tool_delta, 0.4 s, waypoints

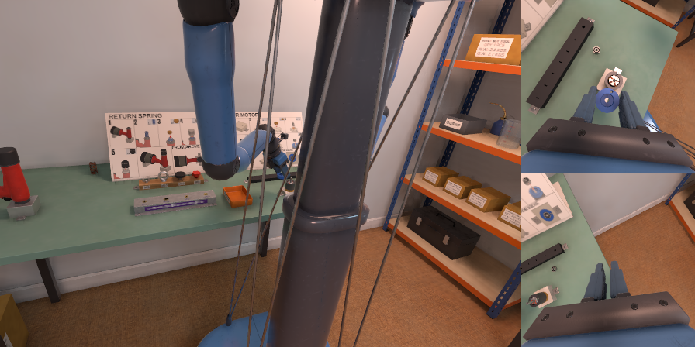R 453 403 1145, -4 87 50, 100 0 7, 13. L 133 494 1045, 42 84 34, 63 0 -78, 41. Base. Camera 603, 3 43 90, 100 -8 0

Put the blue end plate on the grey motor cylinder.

R500500500 L528509520501500499490 B500500500
